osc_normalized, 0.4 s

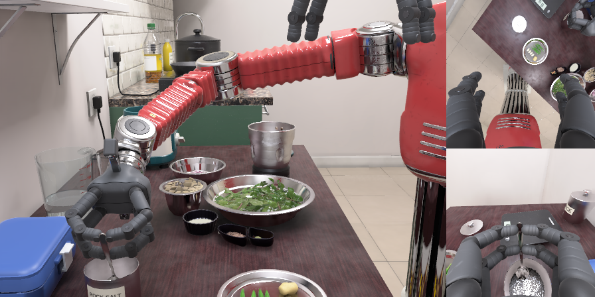R 735 -253 121, 64 66 -39, 71 -70 -1, 4, tips 18 -11 130, 18 9 130, -18 9 130, -18 -9 130. L 509 -33 400, 0 0 -100, 0 -100 0, 126, tips 18 74 147, 18 -74 147, -18 -74 147, -18 74 147. Camera 987 246 406, -66 -70 -26, -72 69 -1

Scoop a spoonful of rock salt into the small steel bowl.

[0.000, 0.025, -0.116, -0.179, 0.197, 0.016, 1.00, 0.000, 0.000, 0.000, 0.000, 0.000, 0.000, 0.000, 0.000, 0.000, 0.000, 0.000, 0.000, 0.000, 0.000, 0.000, 0.000, 0.000, 0.000, -1.00, 0.000, 0.000, 0.000, 0.000, 0.000, 0.000, 0.000, 0.000, 0.000, 0.000, 0.000, 0.000]
